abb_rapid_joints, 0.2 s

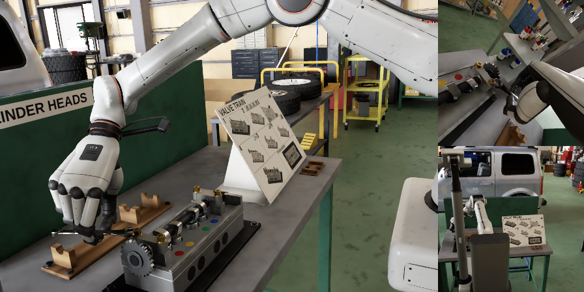R joints -12 52 67 21 83 -144, 680 281 108, 6 10 -99, -35 93 8, 0, tips 26 52 154, 26 81 156, 9 64 89, -14 62 79, -31 59 72. Torso joints 570. Base. Camera 151 724 476, 48 -83 -29, -87 -48 -6
MoveAbsJ [-11.5,52.4,66.6,21.1,83.1,-144.2], vmax, fine, tool0;
g_MoveTo 0.0;
Set_thumb [25.8,51.8,153.9];
Set_index [25.8,81.1,156.0];
Set_middle [9.1,63.5,89.4];
Set_ring [-14.4,61.5,79.0];
Set_little [-31.4,59.3,71.9];
Set_torso [570.3];
Set_base [0.0,0.0,0.0];

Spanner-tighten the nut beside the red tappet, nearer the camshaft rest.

MoveAbsJ [-10.8,49.5,71.7,25.2,77.1,-140.9], vmax, fine, tool0;
g_MoveTo 0.5;
Set_thumb [26.5,61.8,149.8];
Set_index [27.8,69.9,150.1];
Set_middle [9.1,63.6,89.4];
Set_ring [-14.6,61.9,78.6];
Set_little [-30.7,59.3,72.0];
Set_base [-0.1,-0.1,0.0];
